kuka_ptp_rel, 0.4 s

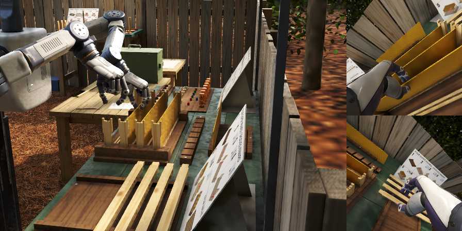R joints 98 59 -77 129 -109 89 -111, 478 -200 253, 0 0 -100, 100 0 0, 29, tips 15 24 125, 24 69 126, 6 68 125, -10 40 66, -21 39 59. L joints 114 53 -124 138 45 -70 96, 460 184 122, 8 2 -100, -100 -1 -8, 13, tips 15 -31 124, 25 -58 125, 10 -60 126, -10 -40 61, -21 -38 55. Torso joints 676. Base. Camera 887 -1402 603, -17 94 -30, 98 18 0

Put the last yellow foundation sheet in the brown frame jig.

R: PTP_REL {A1 -0.12, A2 -0.06, A3 -0.09, A4 -0.21, A5 -0.11, A6 -0.13, A7 -0.12}
R: GRIP(29.2)
L: PTP_REL {A1 4.05, A2 -2.18, A3 1.79, A4 -8.36, A5 8.98, A6 4.19, A7 -7.43}
L: GRIP(20.9)
L: SET_thumb({thumb_x -0.3, thumb_y -2.6, thumb_z -0.1})
L: SET_index({index_x -1.1, index_y -1.8, index_z -0.1})
L: SET_middle({middle_x -2.6, middle_y 2.2, middle_z -0.5})
L: SET_ring({ring_x 0.0, ring_y 0.0, ring_z 2.4})
L: SET_little({little_x -0.2, little_y -0.6, little_z 1.5})
